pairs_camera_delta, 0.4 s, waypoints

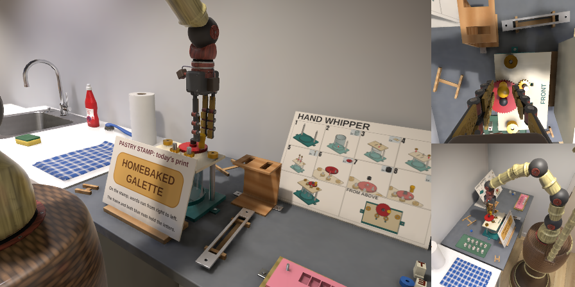R -40 -32 818, -3 95 32, -57 25 -78, 37. Base. Camera 448, 3 -94 -33

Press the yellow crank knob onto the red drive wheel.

position x=+2 y=-23 z=-5 rotation rx=-0.1 ry=-0.1 rz=+0.1 | base forward=+0 left=+0 turn_left=+0.0
